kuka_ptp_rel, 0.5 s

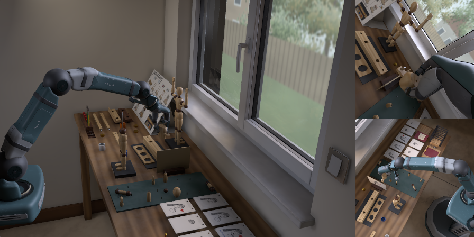R joints -23 29 82 32 -7, 658 272 249, 5 -6 -100, 87 48 1, 19, tips 15 24 124, 15 70 125, 6 45 63. Torso joints 560. Base. Camera 342 -1376 1004, 21 90 -39, 98 -21 4

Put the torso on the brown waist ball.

PTP_REL {A1 -5.93, A2 -11.15, A3 2.43, A4 8.61, A5 0.17}
GRIP(3.1)
